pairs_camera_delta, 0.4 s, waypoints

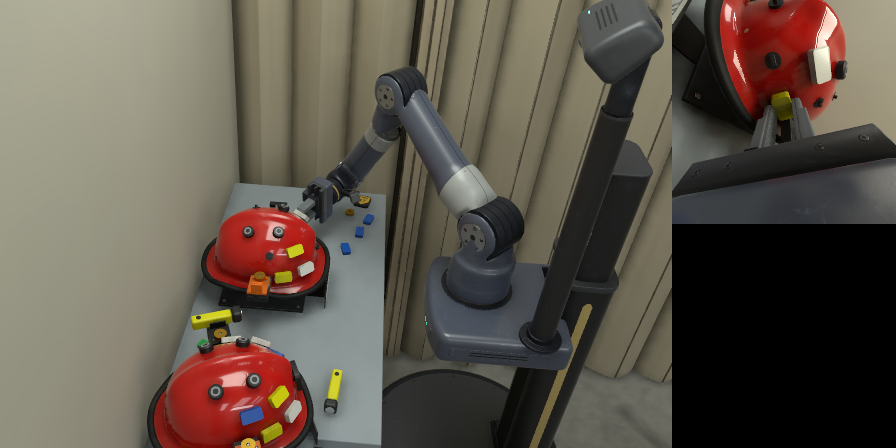R -98 -8 1651, -60 56 -57, 1 -71 -70, 23. Base. Camera 1125, 5 -79 -61

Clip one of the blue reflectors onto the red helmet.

position x=+2 y=-3 z=+3 rotation rx=+0.5 ry=+0.1 rz=-0.2 grip=+13 | base forward=+0 left=+0 turn_left=+0.0
